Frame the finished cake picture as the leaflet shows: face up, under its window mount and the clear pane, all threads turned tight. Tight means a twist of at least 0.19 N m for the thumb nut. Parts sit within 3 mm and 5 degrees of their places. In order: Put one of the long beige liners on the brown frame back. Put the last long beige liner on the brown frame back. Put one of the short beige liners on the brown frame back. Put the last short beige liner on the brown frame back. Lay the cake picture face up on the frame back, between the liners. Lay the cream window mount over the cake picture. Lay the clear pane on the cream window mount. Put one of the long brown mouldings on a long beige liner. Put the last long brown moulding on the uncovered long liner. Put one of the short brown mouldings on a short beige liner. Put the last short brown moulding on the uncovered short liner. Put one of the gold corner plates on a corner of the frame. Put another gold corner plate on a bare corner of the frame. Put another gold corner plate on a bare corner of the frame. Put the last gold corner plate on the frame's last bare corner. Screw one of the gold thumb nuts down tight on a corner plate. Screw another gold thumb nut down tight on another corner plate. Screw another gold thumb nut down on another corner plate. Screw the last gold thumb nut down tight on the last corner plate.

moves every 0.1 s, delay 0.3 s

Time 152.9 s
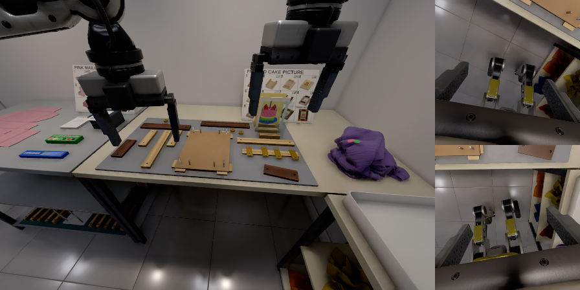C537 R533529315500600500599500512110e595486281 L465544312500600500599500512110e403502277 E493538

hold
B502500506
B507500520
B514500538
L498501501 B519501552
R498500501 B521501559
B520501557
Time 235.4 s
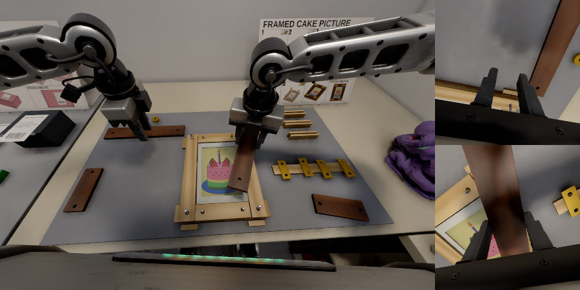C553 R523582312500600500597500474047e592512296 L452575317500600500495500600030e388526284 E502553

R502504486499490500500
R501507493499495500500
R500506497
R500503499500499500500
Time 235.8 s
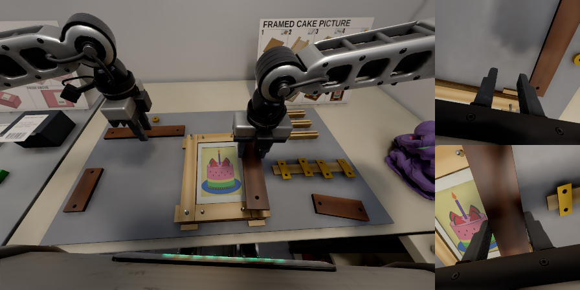C553 R524582303500600500600500500047e594512295 L452575317500600500495500600030e388526284 E502553

hold
R500501500
hold
hold
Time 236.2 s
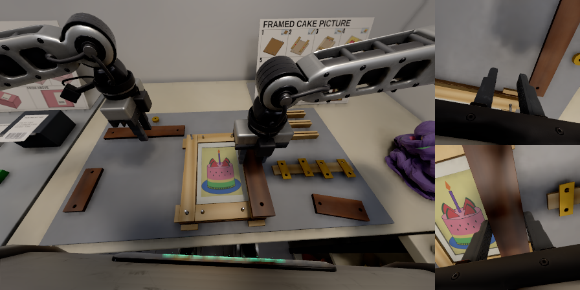C553 R524584301500600499600500505047e595513295 L452575317500600500495500600030e388526284 E502553

hold
R500503500
R500507500501500500500
R500510500
R500511500
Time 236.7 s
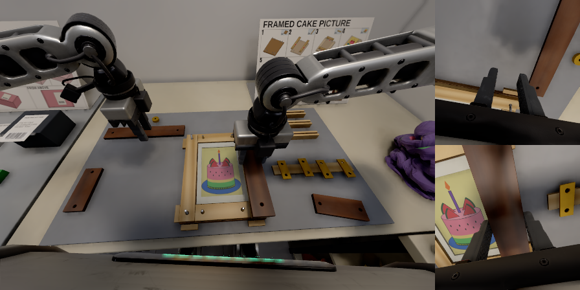C553 R524584301500600499600500505047e595514295 L452575317500600500495500600030e388526284 E502553

R500513500
R500512500e497503502
R501507500
hold
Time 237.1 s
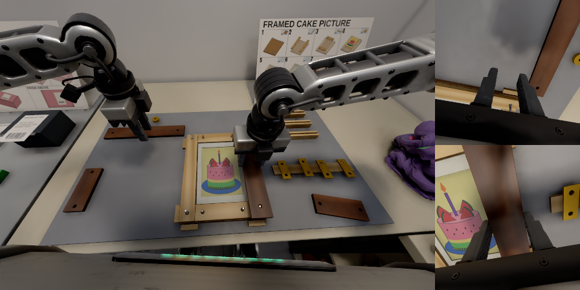C553 R524588301500600500600500505047e594516296 L452575317500600500495500600030e388526284 E502553

hold
R500500500500500499513
hold
hold
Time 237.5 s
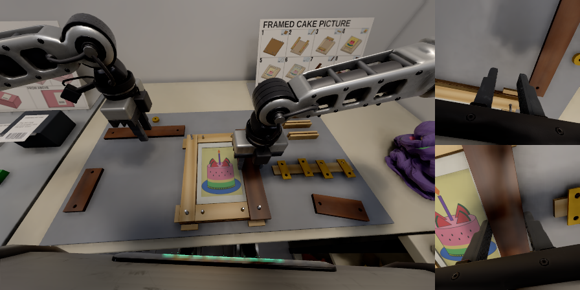C553 R525592301500600500600500506047e594517296 L452575317500600500495500600030e388526284 E502553

hold
R500499500 L500500501500500500532
R500492500 L498500506
R500484500500501501500 L496501514
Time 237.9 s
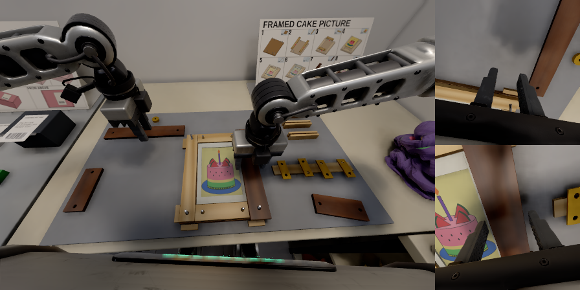C553 R525592301501600500600499506060e593517296 L452575317500600500495500600030e388526284 E502553

R503480500500504500500 L492503525
R507479500500509500500 L488504536
R508485501500514500500 L486504542
R508492501500517500500 L485504545
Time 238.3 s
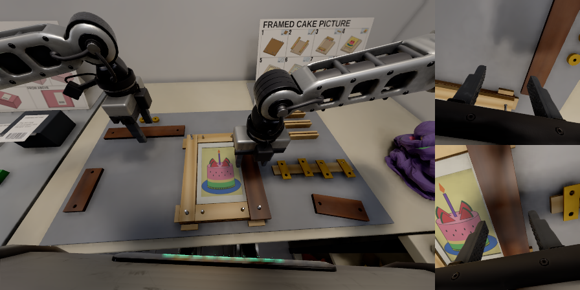C553 R525587301500600500600500504060e594515296 L451576322500600500495500600062e389526285 E502553

R509496500500518500500 L485504546501500500500
R509497500500518500500 L485504546
R510497501500518500500 L486503543
R510498501500518500500e508496493 L487503539
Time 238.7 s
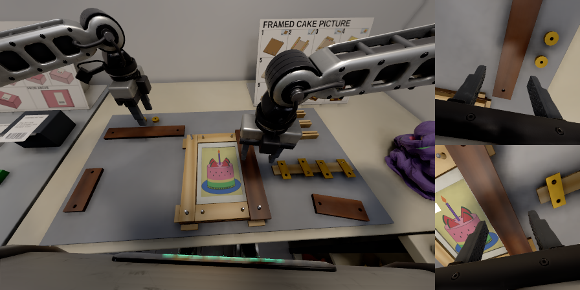C553 R528582301500600500599500483060e598512293 L445577340500600499495501600062e393527289 E502553

R511498501500518500500e508495492 L490502529
R510497500500518500500 L494501517
R510497500500519500500 L497501509
R510497500500519500500 L499500505
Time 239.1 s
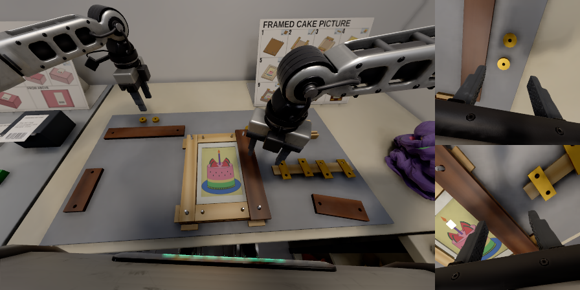C553 R532581301500600501590500457060e601511290 L439579358500600499495501600062e400528296 E502553

R511498501500518500500
R510498501500518500500
R510498501500518500500
R510497500500518500500
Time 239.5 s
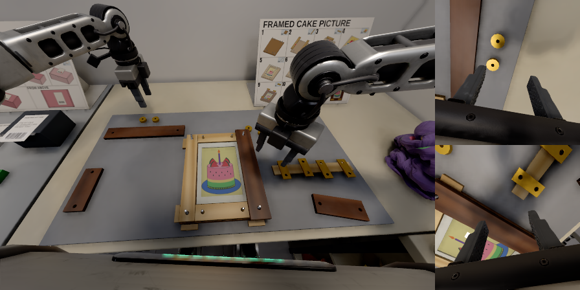C553 R537579301500600501574500433060e605510286 L438579361500600500495500600062e403527298 E502553

R511497500500518500500
R511497501500518500500
R510498501500518500500e506497492
R510498501500519500500
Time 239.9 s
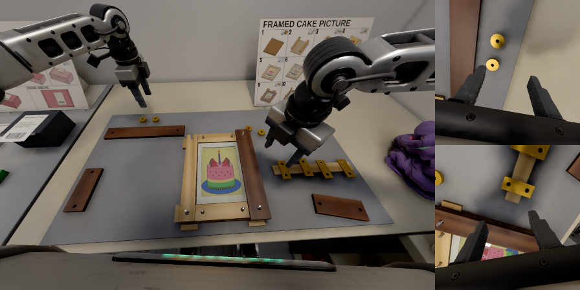C553 R541578302500600500553500415060e609510283 L438579361500600500495500600062e403527298 E502553

R510497500500519500500
R510497500500518500500
R510498501500518500500
R510498501500518500500
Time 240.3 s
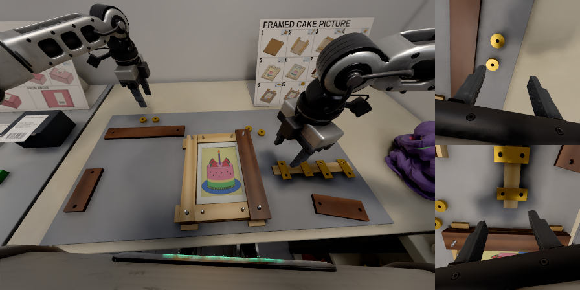C553 R546577302500600500527500404060e613510279 L438579361500600500495500600062e403527298 E502553

R510497501500517500500
R509498500500515500500
R506499500500511500500
R504499500500507500500
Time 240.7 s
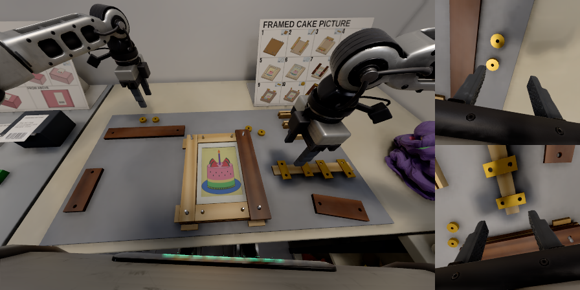C553 R550576302500600500500500400060e616510275 L438579361500600500495500600062e403527298 E502553

R502499500500504499500
R501499500500503499500
R501500501500501500500
hold
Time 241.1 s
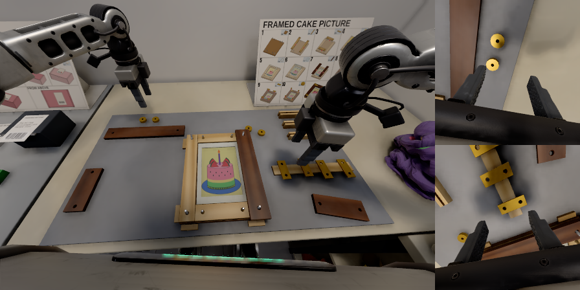C553 R553575302500600500485500401060e618511272 L438579361500600500495500600062e403527298 E502553

R500500500
hold
B499500500
B490500500
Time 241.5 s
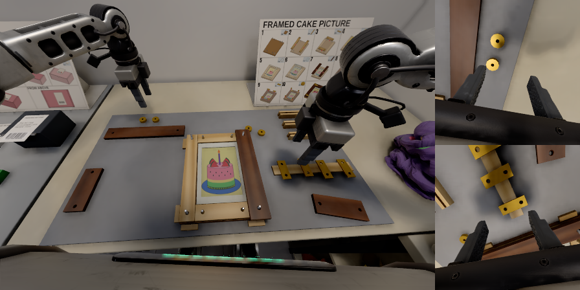C553 R553575302500600500484500401060e618511272 L438579361500600500495500600062e403527298 E502553

L500500500 B475500500
B461500500
B454500500
B457500500
B470500500
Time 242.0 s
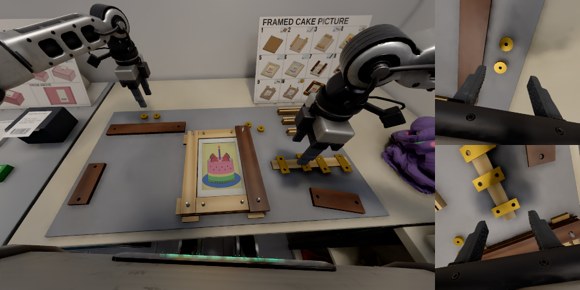C553 R553575302500600500484500401060e618511274 L438579361500600500495500600062e404527300 E502553

B487500500
hold
hold
hold
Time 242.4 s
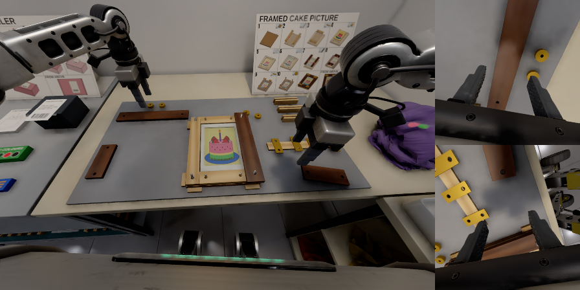C552 R553575303501600501484501401060e618511273 L438579362500600501495499600062e403528299 E502553

hold
hold
L500505500
L500512500
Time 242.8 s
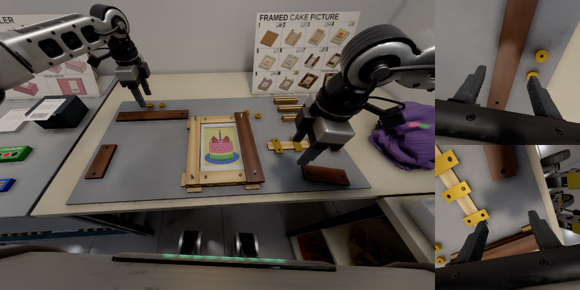C553 R553575302500600500484500401060e618511272 L438579361500600500495500600062e403528298 E502553

L500523500
L500530500
L501531501
L501527501
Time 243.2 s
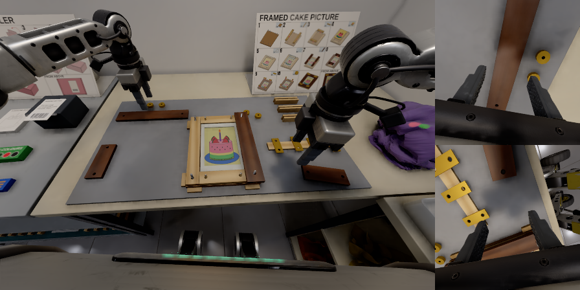C553 R553575302500600500484500401060e618511272 L438583361500600500495500600062e403529298 E502553

L500520500
L499514500
L500507500
hold
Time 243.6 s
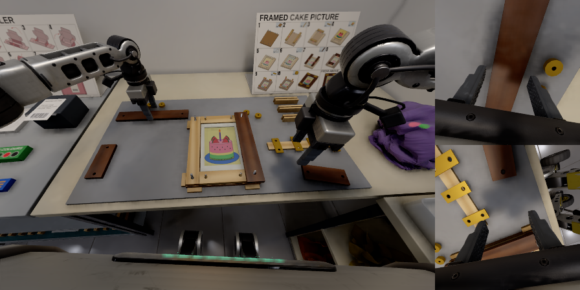C553 R553575302500600500484500401060e618511272 L438595361500600500495500600062e404534298 E502553

hold
L500500500500500500460
L500500500500500500460
L500500500500500500460
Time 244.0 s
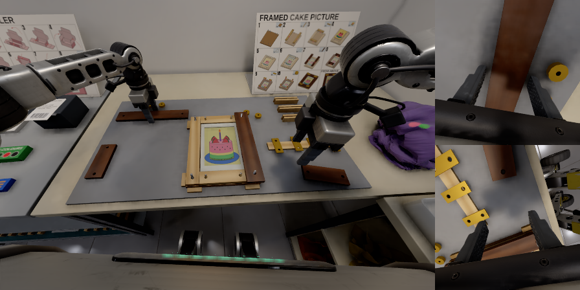C553 R553575302500600500484500401060e618511272 L438598362500600500495500600062e404536298 E502553

L500500500500500500490
R501500500 L500499500500500500490
R508502498 L500492500500500500490
R518505496 L501482499
R533509493 L504469497500501500500
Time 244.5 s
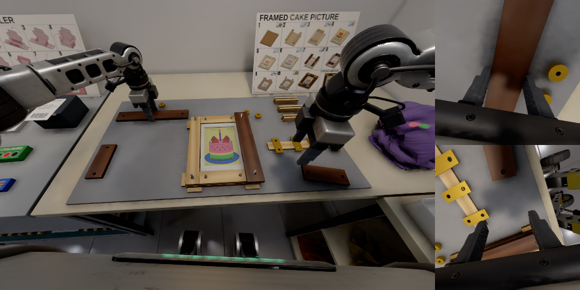C553 R553575302500600500484500401060e618511272 L438598362500600500495500600047e404536298 E502553

R545512491 L506461495500503500500
R550514489 L509470492500509500500
R547515489 L512485489499515500500
R530516493 L515495487499518500500
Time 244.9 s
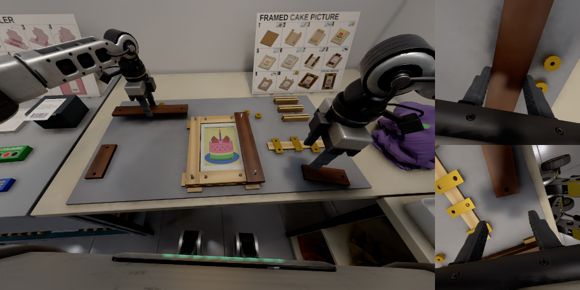C553 R564578300500600500484500401060e623514264 L439588361500600500496500600047e404533298 E502553

R512515498 L517498485500518500500
R502510501 L518500484500518500500
R500505501500500500500 L518500484500519500500
R500502500 L519500483500519500500
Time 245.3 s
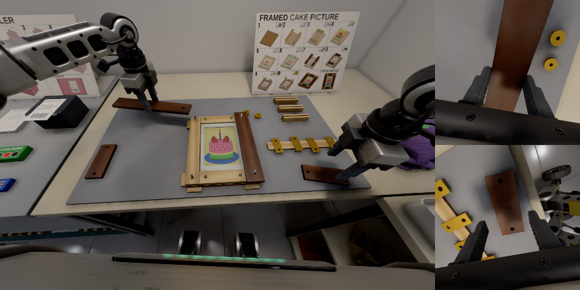C553 R580585297500600500484500401060e630523246 L445582356500600500518500598047e403529297 E502553

L519500483499518500500
L518500484499518500500
L518500484500518499500
L519500483500518499500
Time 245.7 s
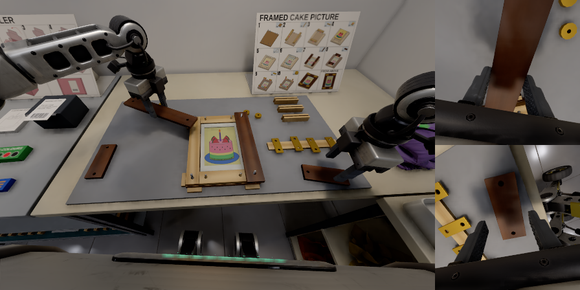C553 R580587297500600500484500401060e630524245 L453582348500600500545500589047e402529297 E502553

L519500483500519500500
L519500484500519500500
L518500484499518500500
L518500484499518500500
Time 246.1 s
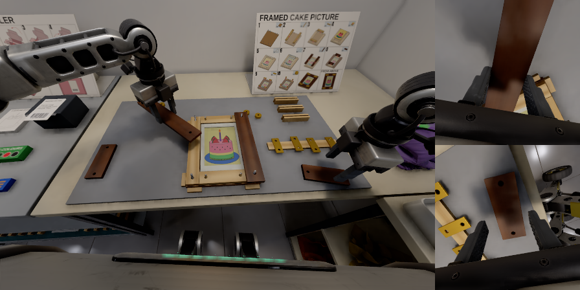C553 R580587297500600500484500401060e630524245 L461582341500600500568500574047e403530297 E502553

L519500483500518500500
L519500483500518500500e508497505
L519499484500519500500e508497505
L519499484500519499500e508498505
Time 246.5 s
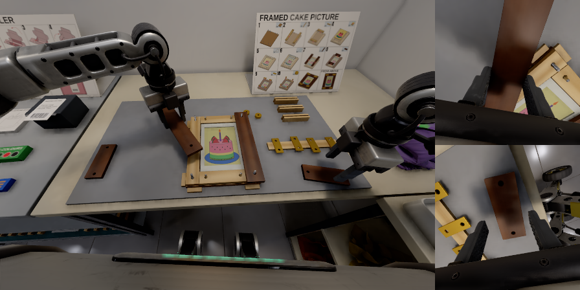C553 R580587297500600500484500401060e630524245 L469582334500600500586500552047e405530299 E502553

L518500483499518500500
R500500500 L517500484500517500500
L516500486500516500500
L511504491500511500500
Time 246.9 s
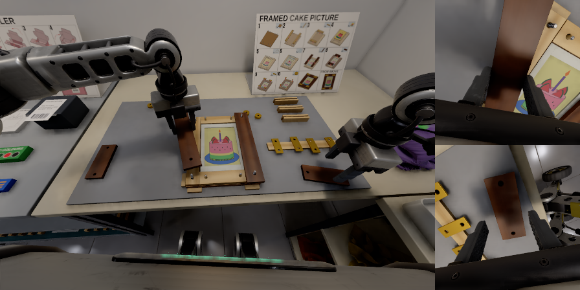C553 R580587297500600500484500401060e630523246 L477582327500600500597500526047e409529301 E502553

L505507495500505500500
L502506498500502500500
L501503499
hold
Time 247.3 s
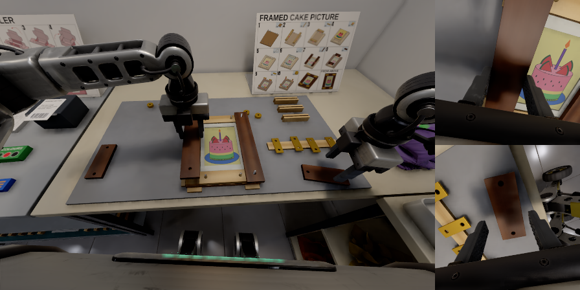C553 R580587297500600500484500401060e630524245 L482583322500600500600500506047e413530303 E502553

hold
hold
L500504500
L500508500
L499510500
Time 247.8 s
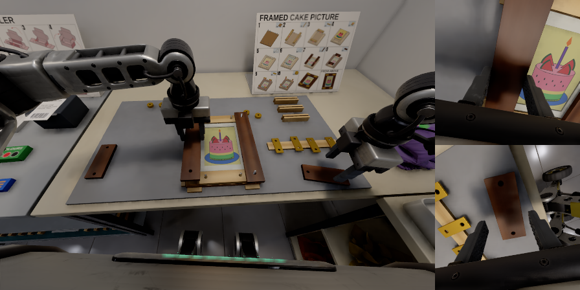C553 R580587297500600500484500401060e630524245 L483585321500600500600500505047e413530304 E502553

L500511500
L500513500
L500512500
L500507500
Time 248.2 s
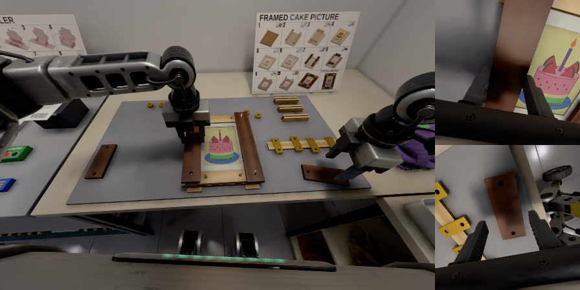C553 R580587297500600500484500401060e630524245 L483588321500600500600500505047e413532303 E502553

hold
hold
R500505500
R500512499
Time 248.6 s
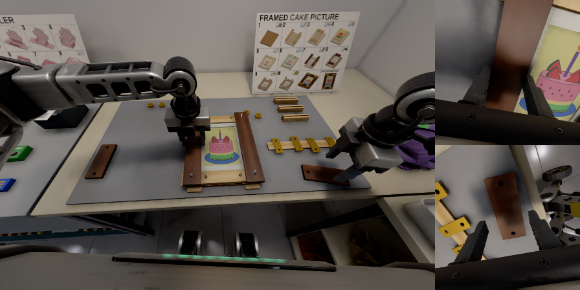C553 R580587297500600500484500401060e630524245 L483592321500600500600500505047e413534303 E502553

R500519499 L500501500500501500500
R500522500
R500519500 L500501500500500500500
R501514500
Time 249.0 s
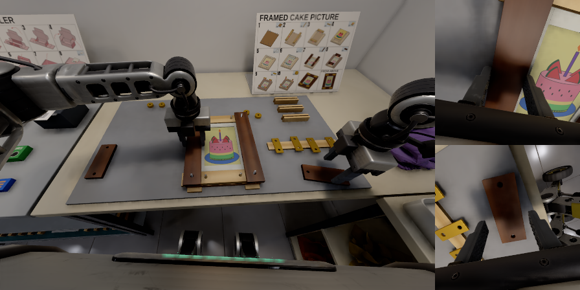C553 R580590296500600500484500401060e630524246 L483592321500600500600500505047e413534303 E502553

R500508500
hold
R500500500
R500500500500500500460 L500501500500500500513
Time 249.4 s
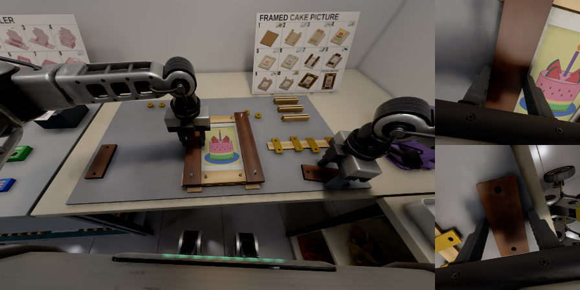C553 R580598296500600500484500401060e630525247 L483592321500600500600500505047e413534303 E502553

R500500500500500500460
R500500500500500500460
R500500500500500500490
R500498500500500500490 L500498500
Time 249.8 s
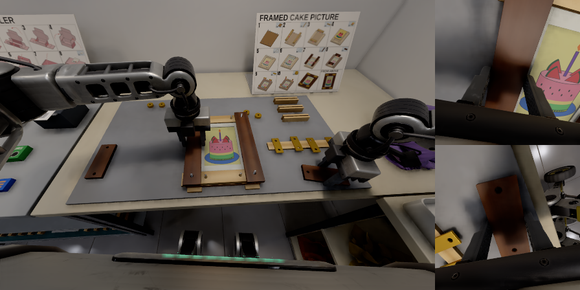C553 R580598296500600500484500401047e630526247 L483592321500600500600500505060e413534303 E502553

R500491500500500500490 L500492500
R499482501 L498485500
R494468501e499491501 L488479498
R486460502e497486509 L475477496
R469470504500498500500e491482528 L462485494
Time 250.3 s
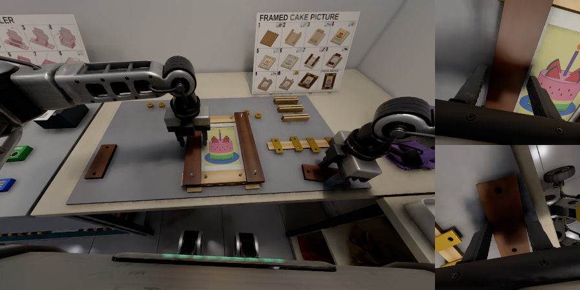C553 R580597296500600500484500401047e630525247 L483591321500600500600500505060e413534303 E502553

R454487506499496500500 L454496492
R446497507499495500500 L450500492
R444500506500495500500 L449501492
R443500504501495501500e463487553 L449500492
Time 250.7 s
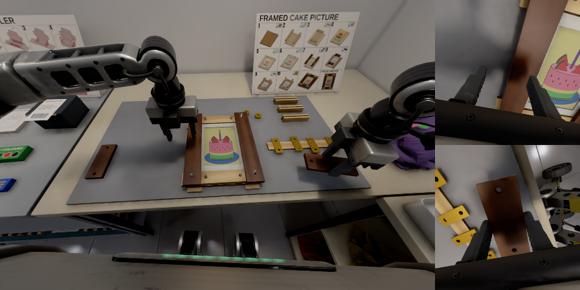C553 R573583298500600501485500401047e628520252 L473583320500600500600500505060e404530298 E502553

R444500501500496501500e460488548 L449500492
R445500498500496501500e457490543 L449500491
R445500495500495501500e453492539 L450500491
R445500491500495501500e449495535 L450500492
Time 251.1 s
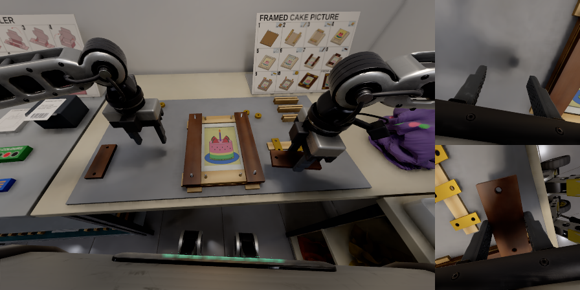C553 R549582300501600500492500400047e615513276 L451583316500600500600500505060e387529282 E502553

R445500489500495501500e448496530 L450501492
R448501488500495500500 L451502492
R454502489500496500500 L456503493
R471507493 L473507496
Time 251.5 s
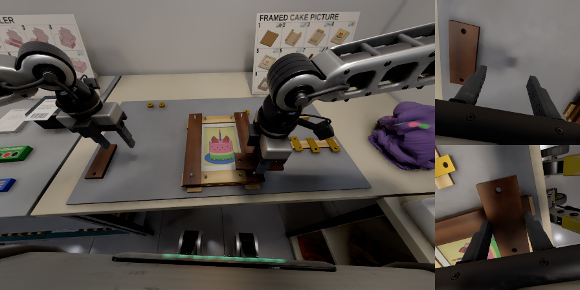C553 R525582298500600500499500400047e595509294 L429583313501600500600499505060e376528263 E502553

R489512498 L490511499
R498510500 L499509500
R500506500 L501505500
R500502500 L500502500
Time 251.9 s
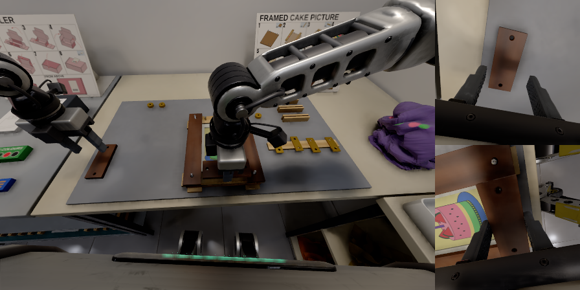C553 R507584294501600500505500400047e575510302 L412585310501600500600499505060e373528249 E502553

L500501500
hold
hold
R500503500
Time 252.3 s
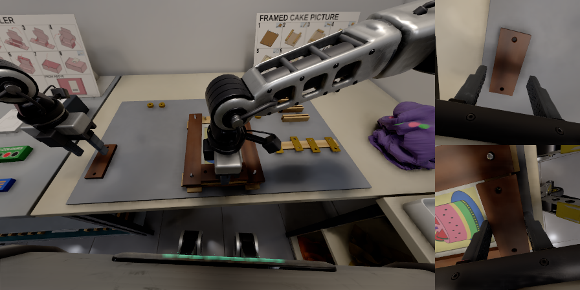C553 R506587294500600500505500400047e574512303 L411587310500600500600500505060e372528249 E502553

R500506499500499500500
R500508499
R500508500
R500509500
R500509500
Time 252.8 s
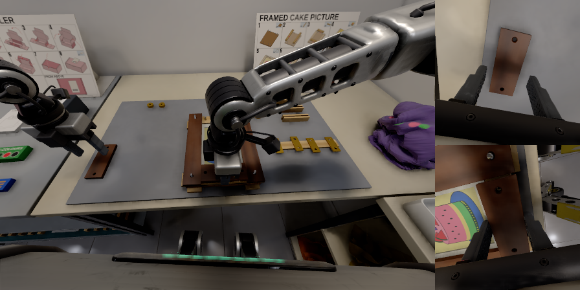C553 R506588294500600500505500400047e574512303 L411587310500600500600500505060e372528249 E502553

R500506500
hold
hold
L500505500
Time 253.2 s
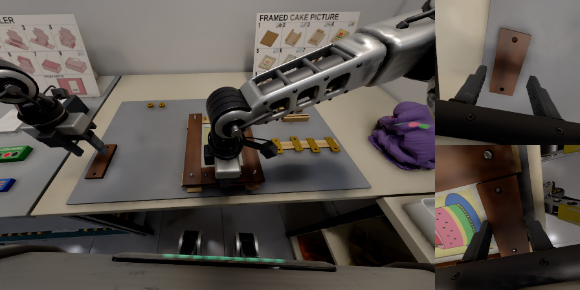C553 R506592294500600500505500400047e573514304 L411587310500600500600500505060e372528249 E502553

L500511499
L501518499
L501522499
L500519499
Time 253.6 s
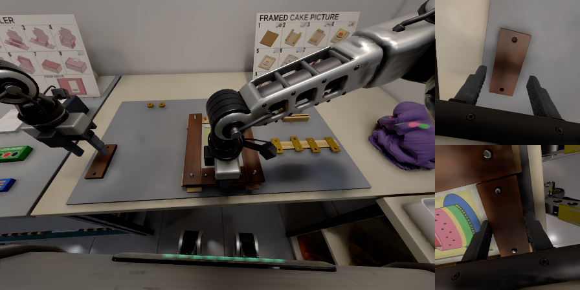C553 R506592294500600500506500400047e573515304 L411588310500600500600500505060e372528249 E502553

L500514499
L500507500
hold
hold
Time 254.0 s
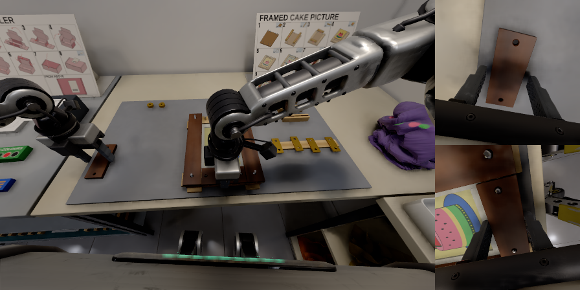C553 R506592293500600500506500400047e573515304 L411596309500600500600500505060e372529250 E502553

R500500500500500501510 L500500500500500500460
R500500500500500501509 L500500500500500500460
R500500500500500500500 L500500500500500500460
R500500500 L500500500500501500490
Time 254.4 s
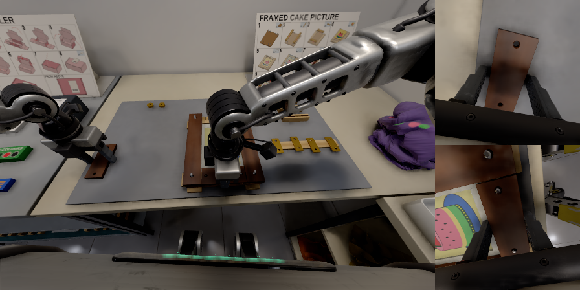C553 R506592294500600500506500400047e573515304 L411598309500600500600500505060e373529250 E502553

R500498500 L500498500500500500490
R500491500 L500492500500500500490
R502483500500499500482 L501482500
R510479503500495500500 L504469502500499500500
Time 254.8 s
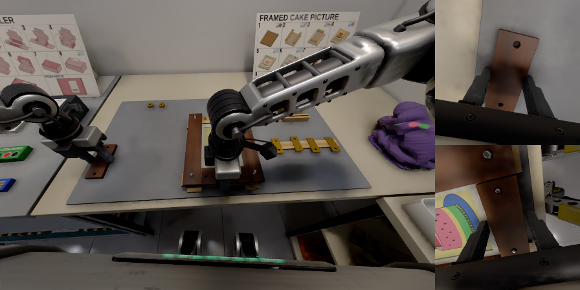C553 R506592293500600500505500400056e574515304 L411598309500600500600500505047e373529250 E502553

R520479507500491500500 L509461505500497500500
R531486510500486500500 L520471509500491500500
R537495512500482500500 L528486513500485500500
R540500513500481500500e539501481 L535495516500482500500e509499536
